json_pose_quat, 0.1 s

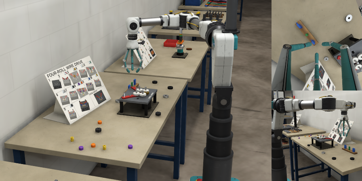R 521 -431 155, 0 0 -100, -18 98 0, 44, tips 0 -28 199, 25 14 199, -25 15 199. Base. Camera 264 1995 927, 9 -93 -35, -100 -10 -1
{"arm": {"position": [0.521, -0.431, 0.155], "rotation": [0.000, -0.088, 0.996, 0.000], "gripper": 0.044, "thumb": [0.000, -0.028, 0.199], "index": [0.025, 0.014, 0.199], "middle": [-0.025, 0.015, 0.199]}, "base": [0.000, 0.000, 0.000]}

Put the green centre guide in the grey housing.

{"arm": {"position": [0.530, -0.479, 0.123], "rotation": [0.000, 0.025, 1.000, 0.001], "gripper": 0.045, "index": [0.025, 0.015, 0.199], "middle": [-0.024, 0.014, 0.199]}}
